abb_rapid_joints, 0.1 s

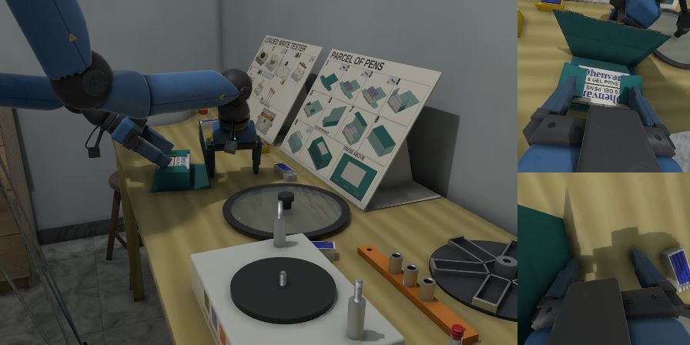R joints 1 11 76 17 -76 -59, 545 -157 17, 20 28 -94, 83 -56 1, 93. L joints -42 -13 98 -10 -34 12, 418 -65 60, 63 -45 -63, -58 -81 0, 93. Torso joints 765. Base. Camera -124 -982 413, 63 69 -36, 74 -67 -1
T_ROB_R: MoveAbsJ [0.5,11.1,75.8,17.1,-75.9,-59.1], vmax, fine, tool0;
T_ROB_R: g_MoveTo 93.5;
T_ROB_L: MoveAbsJ [-42.4,-13.1,97.7,-9.5,-34.2,12.3], vmax, fine, tool0;
T_ROB_L: g_MoveTo 93.5;
Set_torso [764.6];
Set_base [0.0,0.0,0.0];

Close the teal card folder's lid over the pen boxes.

T_ROB_R: MoveAbsJ [0.2,10.5,77.6,16.8,-76.7,-58.5], vmax, fine, tool0;
T_ROB_R: g_MoveTo 94.0;
T_ROB_L: MoveAbsJ [-42.3,-12.9,97.2,-9.3,-34.4,12.0], vmax, fine, tool0;
Set_base [0.0,0.1,0.0];
